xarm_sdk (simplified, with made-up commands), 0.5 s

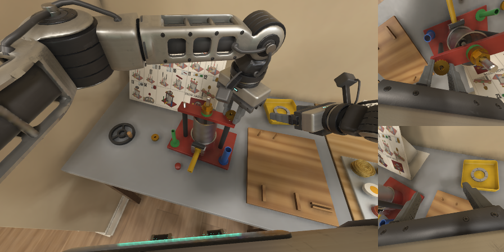R 402 -332 177, 73 17 -66, 24 -97 0, 89. L 382 -145 203, 1 0 -100, 85 52 1, 29. Base. Head -4 54. Camera 113 -5 528, 59 -4 -81, -7 -100 0
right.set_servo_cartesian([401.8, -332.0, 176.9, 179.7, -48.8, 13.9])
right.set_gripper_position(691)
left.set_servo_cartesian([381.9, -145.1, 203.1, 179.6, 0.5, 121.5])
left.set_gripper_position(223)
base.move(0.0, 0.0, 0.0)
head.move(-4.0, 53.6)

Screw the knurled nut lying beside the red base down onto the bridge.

left.set_servo_cartesian([381.8, -145.1, 203.1, 179.6, 0.5, 122.0])
left.set_gripper_position(339)
